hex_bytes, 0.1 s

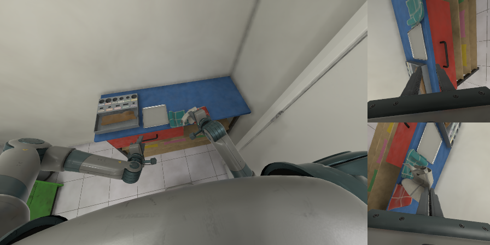R 44 631 451, -34 56 75, -34 -82 46, 4. L -251 726 318, -13 59 80, 10 81 -58, 41. Base. Head -12 58. Camera 1607, 0 85 53, 100 0 0

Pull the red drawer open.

800800800800800800F318038818C67C67F17F8B25800800800800800
